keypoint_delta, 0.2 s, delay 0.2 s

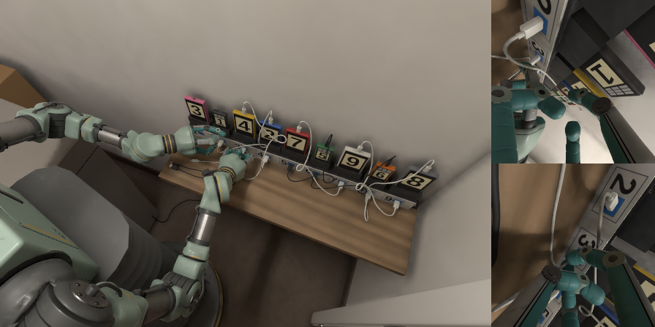R -58 873 511, 25 55 79, 24 -83 50, 14, tips 0 28 101, 7 -6 135, -7 -5 136. L -117 786 532, 93 21 31, -25 -27 93, 10, tips 0 0 147, 16 -10 108, -17 -10 109. Base. Camera 1705, -4 88 48, 100 5 0

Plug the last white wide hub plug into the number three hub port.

R505500511503487508497508494t500500498i485507496m510507498 L501501501499498505501501496i500500501m500500500
